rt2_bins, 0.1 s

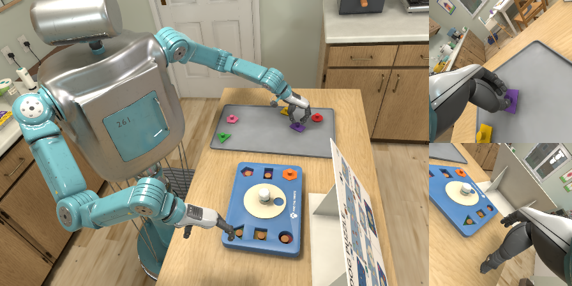R 542 -74 162, 0 0 -100, 70 71 0, 96, tips 15 -12 123, 21 106 124, 4 106 125. L 364 557 52, -1 0 -100, -70 -71 1, 18, tips 15 -30 124, 24 -63 126, 7 -63 126. Base. Camera 931 -263 883, -60 41 -68, 66 74 -14

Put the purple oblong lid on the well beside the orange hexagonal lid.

0 128 128 128 128 128 128 0 128 128 128 128 128 128 128 128 128 128 128 124 128 128 128 230 128 126 128 128 130 128 128 130 128 128 128 128
